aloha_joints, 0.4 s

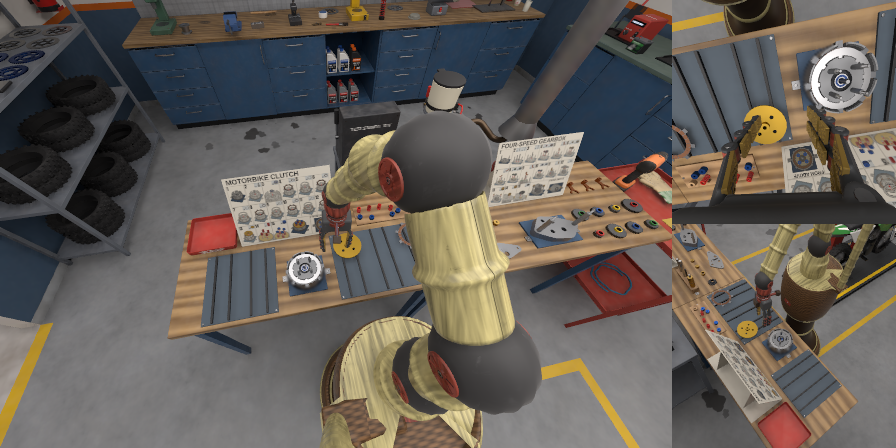R joints -11 3 38 106 2 33 18, 476 91 143, 0 1 -100, 14 99 1, 74. Torso joints 321. Base. Camera 47 179 926, 55 -11 -83, -20 -98 0
[-0.190, 0.046, 0.660, 1.852, 0.028, 0.577, 0.309, 0.56, 0.321, 0.000, 0.000, 0.000]

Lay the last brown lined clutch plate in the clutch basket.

[0.014, 0.111, 0.672, 1.801, -0.005, 0.550, 0.219, 0.27, 0.321, 0.000, 0.000, 0.000]
